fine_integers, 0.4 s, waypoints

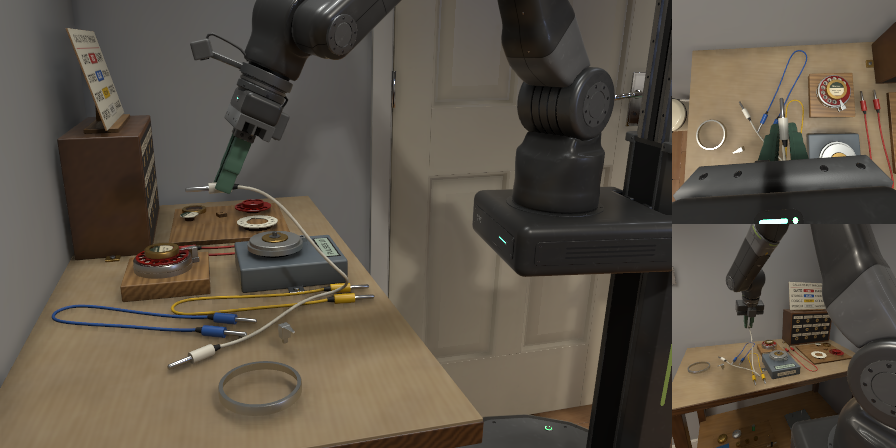R 618 216 190, 42 9 -91, 21 -98 0, 13. Base. Camera 529 975 363, -7 -95 -30, -100 8 -1
61782,21633,18965,-30028,-3232,-6702,1258,0,0,0

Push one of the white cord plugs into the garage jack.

63628,6517,17624,-30078,-2922,-6680,0,-8,5,0
